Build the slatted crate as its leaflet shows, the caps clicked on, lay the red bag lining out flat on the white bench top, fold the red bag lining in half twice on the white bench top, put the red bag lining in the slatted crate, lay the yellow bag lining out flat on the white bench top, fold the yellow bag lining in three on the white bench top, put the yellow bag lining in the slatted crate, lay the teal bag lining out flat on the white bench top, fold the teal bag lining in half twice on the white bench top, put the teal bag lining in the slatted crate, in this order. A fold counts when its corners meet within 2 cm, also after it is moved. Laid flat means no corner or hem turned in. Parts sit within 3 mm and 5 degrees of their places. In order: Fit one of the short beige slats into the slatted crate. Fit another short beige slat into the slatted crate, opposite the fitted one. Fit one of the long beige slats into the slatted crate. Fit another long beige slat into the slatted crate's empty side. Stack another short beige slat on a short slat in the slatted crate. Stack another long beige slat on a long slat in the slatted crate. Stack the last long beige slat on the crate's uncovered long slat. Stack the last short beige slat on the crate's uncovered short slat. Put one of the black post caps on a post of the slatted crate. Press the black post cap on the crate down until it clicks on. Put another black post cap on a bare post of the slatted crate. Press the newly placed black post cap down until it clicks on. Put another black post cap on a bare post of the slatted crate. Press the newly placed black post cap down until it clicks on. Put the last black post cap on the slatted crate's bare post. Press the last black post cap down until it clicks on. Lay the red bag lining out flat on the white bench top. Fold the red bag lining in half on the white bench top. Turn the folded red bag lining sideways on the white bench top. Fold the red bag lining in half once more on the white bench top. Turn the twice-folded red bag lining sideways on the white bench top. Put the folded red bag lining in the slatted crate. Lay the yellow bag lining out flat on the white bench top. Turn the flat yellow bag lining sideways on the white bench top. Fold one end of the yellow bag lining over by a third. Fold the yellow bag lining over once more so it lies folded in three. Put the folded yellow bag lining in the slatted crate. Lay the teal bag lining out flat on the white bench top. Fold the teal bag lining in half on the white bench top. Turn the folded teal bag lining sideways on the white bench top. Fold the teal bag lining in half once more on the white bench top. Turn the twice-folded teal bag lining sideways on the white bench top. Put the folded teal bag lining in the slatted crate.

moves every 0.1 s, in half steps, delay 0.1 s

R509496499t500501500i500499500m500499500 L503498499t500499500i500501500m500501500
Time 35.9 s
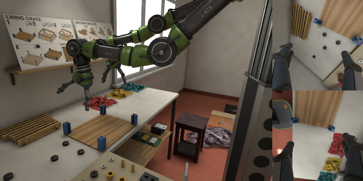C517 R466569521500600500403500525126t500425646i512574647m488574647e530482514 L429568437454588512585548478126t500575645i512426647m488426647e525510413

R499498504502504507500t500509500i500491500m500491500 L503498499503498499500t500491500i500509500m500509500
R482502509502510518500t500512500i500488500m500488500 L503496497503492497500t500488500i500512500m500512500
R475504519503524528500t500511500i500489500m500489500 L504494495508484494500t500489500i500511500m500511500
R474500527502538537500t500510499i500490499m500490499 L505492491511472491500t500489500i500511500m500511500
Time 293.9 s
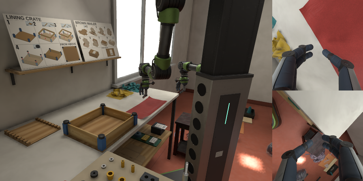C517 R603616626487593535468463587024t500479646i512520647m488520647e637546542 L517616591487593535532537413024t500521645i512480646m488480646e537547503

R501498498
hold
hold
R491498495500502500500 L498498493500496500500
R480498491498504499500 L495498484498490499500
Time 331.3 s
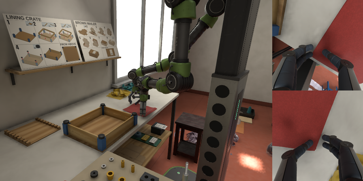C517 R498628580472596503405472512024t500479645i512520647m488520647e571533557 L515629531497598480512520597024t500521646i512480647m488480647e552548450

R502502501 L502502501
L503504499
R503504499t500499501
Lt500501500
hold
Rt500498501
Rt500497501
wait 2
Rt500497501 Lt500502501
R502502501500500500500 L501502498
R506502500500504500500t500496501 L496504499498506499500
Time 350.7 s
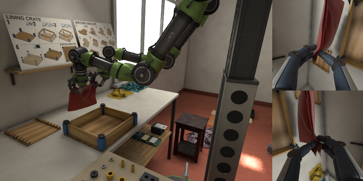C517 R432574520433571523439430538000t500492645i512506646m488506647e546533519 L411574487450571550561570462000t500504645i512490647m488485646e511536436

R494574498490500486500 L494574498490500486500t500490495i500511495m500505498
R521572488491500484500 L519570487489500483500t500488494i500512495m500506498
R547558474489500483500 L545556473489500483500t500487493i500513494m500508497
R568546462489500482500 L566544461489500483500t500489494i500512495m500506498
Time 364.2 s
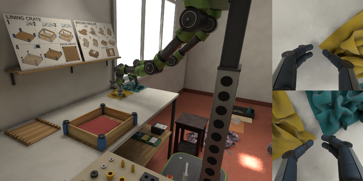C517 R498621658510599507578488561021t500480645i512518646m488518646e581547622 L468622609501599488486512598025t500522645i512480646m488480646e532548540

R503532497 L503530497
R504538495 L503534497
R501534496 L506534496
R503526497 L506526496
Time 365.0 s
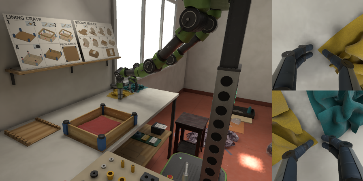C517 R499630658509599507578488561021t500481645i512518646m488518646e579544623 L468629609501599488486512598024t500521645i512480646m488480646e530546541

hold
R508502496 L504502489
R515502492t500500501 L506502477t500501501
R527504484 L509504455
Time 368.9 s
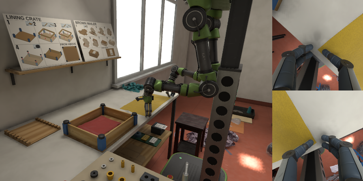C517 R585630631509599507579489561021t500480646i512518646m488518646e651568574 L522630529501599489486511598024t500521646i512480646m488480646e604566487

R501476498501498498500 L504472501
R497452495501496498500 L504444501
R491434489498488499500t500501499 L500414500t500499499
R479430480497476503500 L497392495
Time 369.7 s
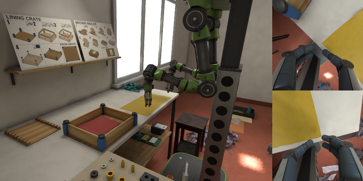C517 R578616626505600506561492578023t500479645i512520646m488519646e650569577 L520607525501599487487513598024t500521645i512480646m488480646e603567488

R441498450492430510500 L428480402491510501500
R448498455492440510500 L428492400489510501500
R461498466496456507500 L439498412491508501500
R476498477496472505500 L455500432493506502500
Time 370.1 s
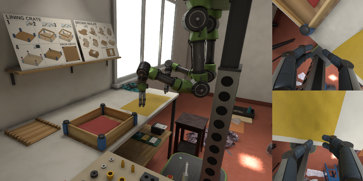C517 R569616618498600503528498596024t500479646i512520646m488520646e645570584 L509603510500598483492517598024t500521645i512480646m488480646e594569496

R489500488 L472500457496504501500
R497500495499494502500 L486500478
hold
hold
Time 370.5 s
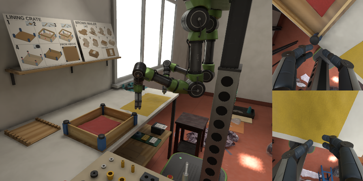C517 R566616616497600502519499598024t500479646i512520646m488520646e643570586 L504604503499598481495519598024t500521645i512480646m488480646e588570497

hold
hold
L503498499
R502500501
hold
hold
R502500501
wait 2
B500500497
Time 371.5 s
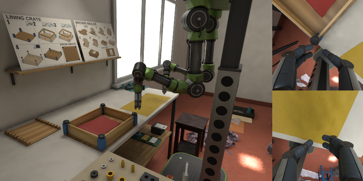C517 R566616616497600502519499598024t500479646i512520646m488520646e643570586 L504603503499598480495520598024t500521645i512480646m488480646e588570497

B500499488
B499498476
B499496463
B498495451
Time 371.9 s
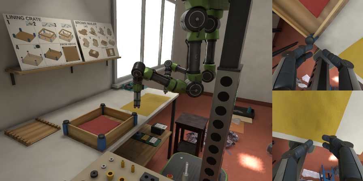C517 R572616620497600502525499597024t500479646i512520646m488520646e647570585 L502604511498598480501520598024t500521645i512480646m488480646e586570500

B498494441
B497494433
B497493427
B497493423
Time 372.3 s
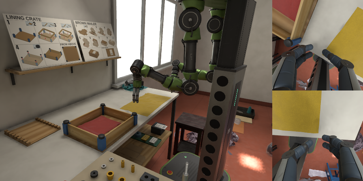C517 R589616629497600502541499591024t500479646i512520646m488520646e656570582 L502603533495598481517520597024t500521645i512480646m488480646e584570507

B498493423
B498493424
B497493427
B497494432
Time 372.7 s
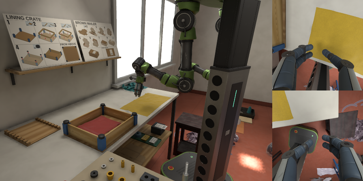C517 R615616636498600503561499580024t500479646i512520646m488520646e669570575 L508603562490598483539520590024t500521645i512480646m488480646e581570519

B498495441
B498496451
B499497462
B499498474
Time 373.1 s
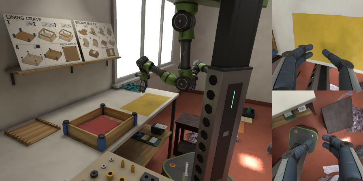C517 R634616637498600503573499568024t500479646i512520646m488520646e678570568 L517603582488598484553520582024t500521645i512480646m488480646e581570528

B500499487
hold
hold
hold
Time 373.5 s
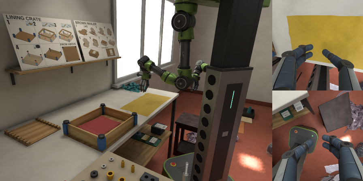C517 R638616637498600503575499566024t500479646i512520646m488520646e680570566 L518603586487598485556520581024t500521645i512480646m488480646e582570530

hold
hold
R494498498501494503500 L492502491499502502500
R481498500503486503500 L479506482497506503500
R459500503506472506500 L455514466494510506500
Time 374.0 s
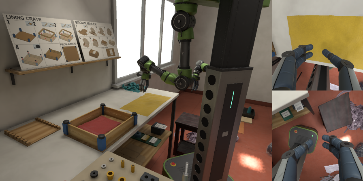C517 R637616637498600504574499567024t500479646i512520646m488520646e679570566 L518604585487598485556520580024t500521645i512480646m488480646e581570530

R438500508511462510500 L432522452490516509500
R415500513516450514500 L412530436487520513500
R400498515520440517500 L398534427485524514500
R392498512524434517500 L390538420483526513500
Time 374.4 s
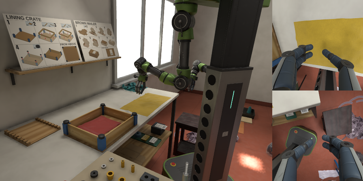C517 R626616639491599509558498582024t500479646i512520646m488520646e678571572 L506608578480596481562527574024t500521645i512480646m488480646e578571534

R389496511526432517500 L388538420482526515500
R390496507528430516500 L397544423483524513500
R391496503529430514500 L411550434483520511500
R394496500530428510500 L435550450489516509500
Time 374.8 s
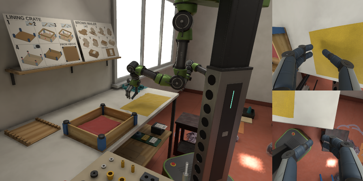C517 R610616641479596516528490596024t500479646i512520646m488520646e674571577 L490613566471593477568537563024t500521645i512480646m488480646e573571537

R395494498533426509500 L458546467492510506500
R401494494533424507500 L479532482494506504500
R404494491534422505500 L491520490
R410496484534422501500
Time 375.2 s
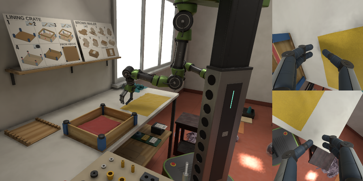C517 R592615641466592522488473596024t500479646i512520646m488520646e668570583 L481621560466590473571543556024t500521645i512480646m488480646e569571538

R415496482534422499500
R421498477533422496500 L503500499
R429498474532422494500
R438502471529424489500
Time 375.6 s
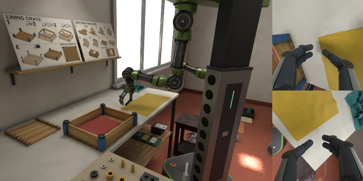C517 R577615639457587522449456574024t500479646i512520646m488520646e660569587 L480622559466590473571544555024t500521645i512480646m488480646e569571538

R450510468526428486500
R467522468518438483500
R483530469513452481500
R493534478507468485500
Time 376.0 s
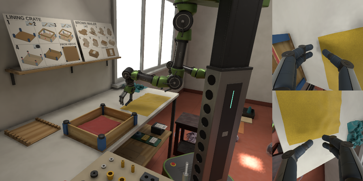C517 R567617633456588515420453537024t500479646i512520646m488520646e652567588 L480623559466590473571544555024t500521645i512480646m488480646e569571538

R498530489504482493500
R497520495
hold
hold
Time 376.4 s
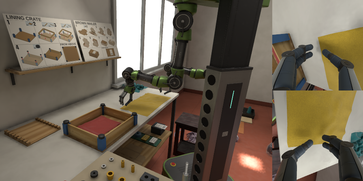C517 R566622631458590513414456527024t500479646i512520646m488520646e651566588 L480623559466590473571544555024t500521645i512480646m488480646e569571538

R503500499
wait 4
R504498501 L504498501
L506498502
hold
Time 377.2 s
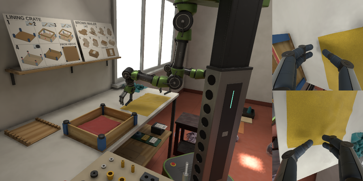C517 R566622631458590513414456527024t500479646i512520646m488520646e651566588 L480623560466590473571544555024t500521645i512480646m488480646e569571538

hold
hold
R503504499 L503504499
R503512499 L501512498
R503524499 L501522498
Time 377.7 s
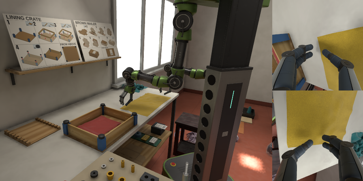C517 R567622631458590513414456527024t500479646i512520646m488520646e651566588 L481623560466590473571544555024t500521645i512480646m488480646e569571538

R503530499 L501528498502500501500
R501528498 L501526498
R503520499 L501520498
hold
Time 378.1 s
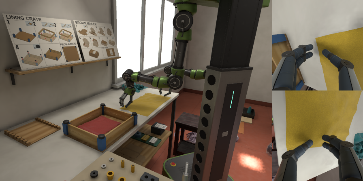C517 R567627631458590513414456527024t500479646i512520646m488520646e651566588 L480627560466590473571544555024t500521645i512480646m488480646e569571538

L503502499
R503500499
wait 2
Rt500499500 Lt500501501
L503500499
R502502501
L501502498
L501504498
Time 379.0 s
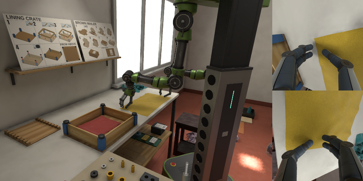C517 R567628631458590513414456527023t500480645i512520646m488520646e651566588 L481628560465590474571543555023t500520645i512480646m488480646e570571538

R501502498t500498500
Lt500503500
R501502498 Lt500503501
Rt500497501 Lt500504501
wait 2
R503502492500502500500t500497502 L496502505500504500500t500505501
R503502484500506500500t500496502 L487502513500508500500
R508504469500512500500 L472502526500516500500t500505502
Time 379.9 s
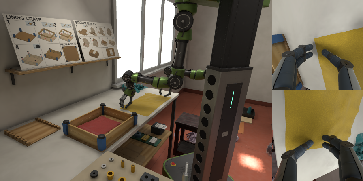C517 R567628631458590513414456527023t500480645i512520646m488520646e651566588 L480628560466590474571543555023t500520645i512480646m488480646e569571538

R511504455500520500500 L459502541500524500500t500505502
R511504443500526500500 L443502555499532502500t500506502
R509504436500528500500 L436504565499538502500t500506502
R502504437500528500500t500494501 L431504572500538500500
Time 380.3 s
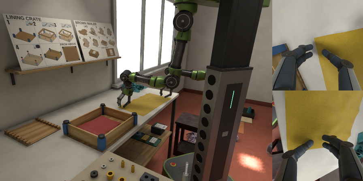C517 R568628626460590517417456535023t500481645i512520646m488520646e653567585 L475628565463590478577543546023t500520645i512480646m488480646e563570540

R495504441500528500500 L432504576500538500500
R485504446500528500500t500494502 L431504578500536500500t500507502
R477504450500528500500t500493502 L433504579500534500500
R471504450497526501500 L435504579500534500500
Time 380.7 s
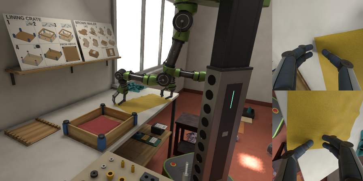C517 R567628616464590525425456549023t500480645i512520646m488520646e655568582 L462628579459590487586543527023t500520645i512480646m488480646e547567548

R469504449497526501500t500493502 L438504582502536501500t500508502
R467504442497528501500 L441504586502538501500
R464504437500530500500t500493502 L447504588502538501500
R462504432500530500500 L453504590500540500500
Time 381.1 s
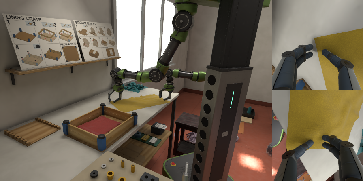C517 R562628609467590529432456559023t500480645i512520646m488520646e652567581 L453628591457590494589543512023t500520645i512480646m488480646e538563554

R459506427500532500500t500493502 L458504591499542502500
R457506420499534502500t500492502 L467504592499544502500
R457506416499534502500 L477504592502546501500
R454506411499536502500 L489504589502546501500t500507502
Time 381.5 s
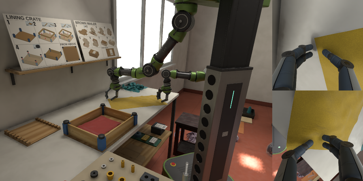C517 R555628596474590535445456571023t500480645i512520646m488520646e644565578 L445628607457590505589543488024t500521645i512480646m488480646e526553565

R454506406498536499500 L500504587502548501500
R455504402498536499500 L512506582500548500500
R455506402498536499500 L522506577500548500500
R455506402499536502500t500491502 L535506571500548500500t500507502
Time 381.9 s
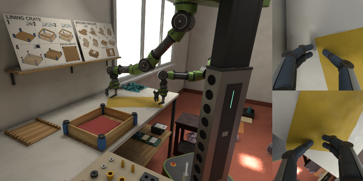C517 R547628582482590540460456581023t500480645i512520646m488520646e635561574 L445628622460590516583543466024t500521645i512480646m488480646e521547572

R455506402499536502500 L544506564502548501500
R452506404499536502500t500491503 L554506559502548501500
R452506405499536502500t500490503 L559506552500546500500
R452506412500534500500 L562506547500544500500
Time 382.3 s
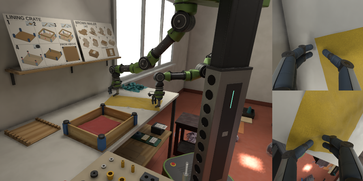C517 R540628569488590543476456586023t500480645i512520646m488520646e627557569 L450628631464590525573544447024t500521645i512480646m488480646e523547575

R455506421500532500500 L560506540500540500500
R462506438500524500500t500489503 L549506531502532501500
R474506457499518502500 L537506521502524501500t500506502
R487506475t500488502 L523506512
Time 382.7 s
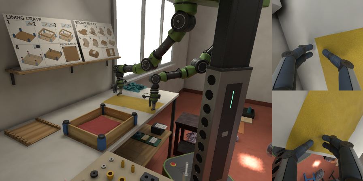C517 R532628556496590544492456589023t500480645i512520646m488520646e615547562 L459628638471590533559544432024t500521646i512480646m488480646e528549577

Rt500488502
hold
hold
Rt500489503
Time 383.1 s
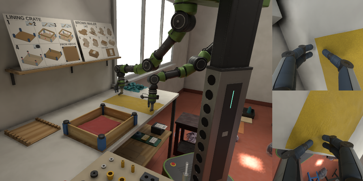C517 R530628553497590544496456590024t500479645i512520646m488520646e611543561 L461628640472590535555544429024t500521646i512480646m488480646e529550576

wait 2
R504500499 L505498497
R504492499 L505490497
R508474503t500489502 L505472497
R513456505 L505454497
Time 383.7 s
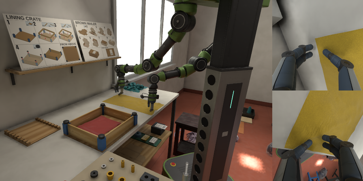C517 R530627553498590544496456590028t500475647i512520646m488520646e612544561 L462627640473590535555544429027t500524647i512480646m488480646e530551576

R529442514t500497500 L505440497500500500500t500499499
R551438524502498501500t500507498 L504436499t500496498
R578448539504498501500t500510498 L504446499t500495498
R598462552506496500500t500502498i500506500m500507500 L504462499t500501499i500495500m500495500
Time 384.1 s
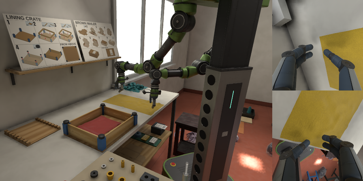C517 R537618556497590544495456590029t500474646i512520646m488520646e623553564 L462617640473590535555544429026t500523646i512480646m488480646e531552575

R616478563506496500500t500491499i500514500m500514500 L510474495t500511500i500487500m500487500
R627490568508496501500i500513500 L522480493502502501500m500487500
R632496570508496501500 L543482485504504501500
R634498573508494501500 L567482478508506503500
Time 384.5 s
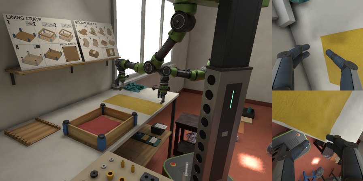C517 R553615566495588547494453588048t500467646i512532646m488531646e637562568 L464614639473590535555544429046t500532646i512469646m488469647e532553574

R632496577508494501500 L593486468511508504500
R629496582510492501500 L615490461513510506500
R623496586512492502500 L631494456515512507500
R617496590514490503500 L639498452515514507500
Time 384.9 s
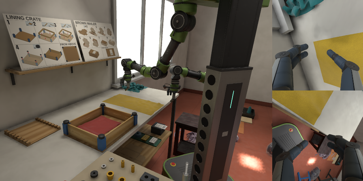C517 R577614581491586551490449585052t500465645i512534646m488534646e665570573 L481612634472586543549551429050t500534646i512467646m488466647e549564561

R614494594516490503500 L643500451515514507500
R605494595518490504500 L643500451515514507500
R584494590518488504500 L643500451515514507500
R555494582520488505500 L643498451515512507500
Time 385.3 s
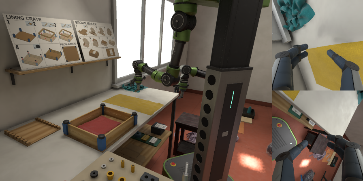C517 R592614594487582556487442581052t500465645i512534646m488534646e680571574 L502612627472582550542558430050t500534646i512467646m488466647e563570548

R517494567520488503500 L641500453515512507500
R484496554518490502500 L636500453515512507500
R461496535516492501500 L620500458515512507500
R451496521512494502500 L601500465513510505500
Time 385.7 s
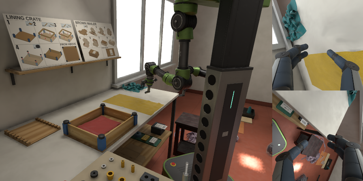C517 R594613606481575564483434573052t500465645i512534646m488534646e686570573 L527612619473576560534566433050t500534646i512467646m488466647e580570524

R458496511 L575500473509506503500
R473498504504496501500 L553500482506504502500
R487498502 L529500489
L514500496502502501500
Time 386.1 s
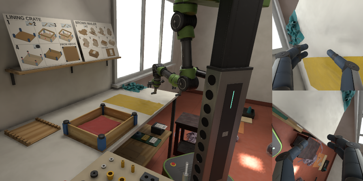C517 R588612608479572566482431570052t500465645i512534646m488534646e682571574 L537612615473573563531569434050t500534646i512467646m488466647e583568515

R500500500
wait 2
L501498498
hold
R501496498 L501494498
R501486498e498486499 L501486498e500486500
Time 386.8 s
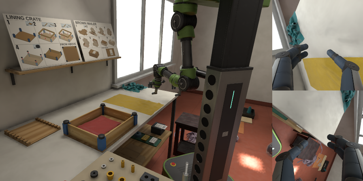C517 R588612608479572566481431570052t500465645i512534646m488534646e681571574 L538612615473572564531569435050t500534646i512467646m488466647e584567513

R501470498e498470499 L503470499e500470500
R500452500e498454499 L503452499e500454500
R503438499e498448499 L503438499e499448502
R503434499e498446499 L501434498e499446502
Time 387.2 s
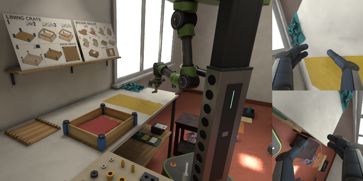C517 R588608608479572566481431570052t500465645i512534646m488534646e681567574 L538608615473572564531569435050t500534646i512467646m488466647e584564513

R503438499e498446499 L500438500e499446502
R503444499e498446499 L500444500e500446500
R500446500e498446499 L500446500e500446500
R500446500e498446499 L503446499e500446500
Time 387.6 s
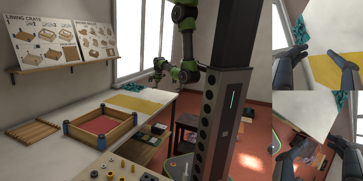C517 R588597608479572566481431570052t500465645i512534646m488534646e681556574 L537597615473572564531569435050t500534646i512467646m488466647e584553514

R500446500e498446499 L503444499e500446500
R503446499e500446500 L503446499e500446500
R503446499e500446500 L501446498e500446500
R503450499e500446500 L501452498e500446500
